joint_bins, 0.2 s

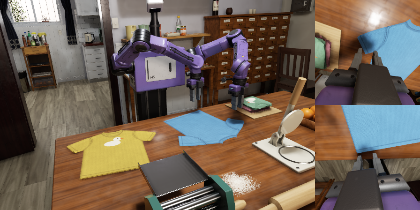R joints 125 -12 70 99 104 73 -116, 300 144 96, 0 0 -100, 19 -98 0, 32. L joints 130 48 41 102 -43 -82 73, 510 274 95, -1 0 -100, 19 -98 -1, 32. Torso joints 642. Base. Camera 1381 -471 531, -88 31 -35, 35 94 -5

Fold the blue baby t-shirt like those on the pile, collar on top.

117 116 119 118 125 120 132 87 115 127 126 125 117 141 125 88 128 128 128 128
